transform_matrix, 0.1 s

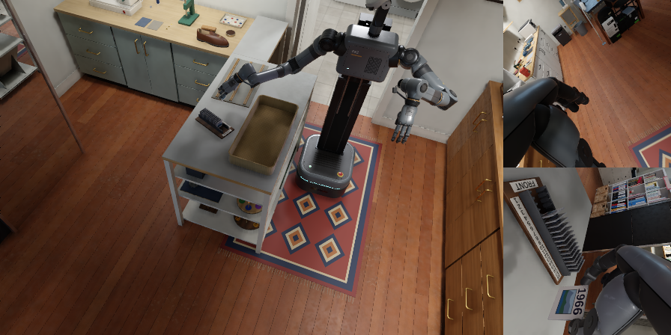R 345 -756 136, -23 -53 -81, 91 -40 0, 29, tips 16 14 123, 26 77 125, 6 43 70, -13 41 63. L 570 207 380, 0 0 -100, -100 0 0, 96, tips 17 13 122, 29 -106 123, 6 -107 125, -18 -107 121. Base. Camera 1910 -186 1583, -59 -13 -79, -29 96 6
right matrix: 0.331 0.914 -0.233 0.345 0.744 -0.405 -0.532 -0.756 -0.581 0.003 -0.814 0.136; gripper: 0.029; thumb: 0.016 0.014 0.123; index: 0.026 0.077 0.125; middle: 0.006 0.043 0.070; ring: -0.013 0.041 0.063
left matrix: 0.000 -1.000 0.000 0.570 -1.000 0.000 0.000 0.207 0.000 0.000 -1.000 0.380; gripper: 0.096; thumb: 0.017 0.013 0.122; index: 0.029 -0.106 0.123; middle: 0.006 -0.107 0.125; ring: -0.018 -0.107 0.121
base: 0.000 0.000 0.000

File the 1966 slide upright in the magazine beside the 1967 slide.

right matrix: 0.352 0.900 -0.258 0.398 0.734 -0.437 -0.520 -0.743 -0.580 -0.006 -0.814 0.137; gripper: 0.015; thumb: 0.018 0.018 0.124; index: 0.026 0.074 0.125
left matrix: 0.000 -1.000 -0.002 0.570 -1.000 0.000 -0.001 0.207 0.001 0.002 -1.000 0.380
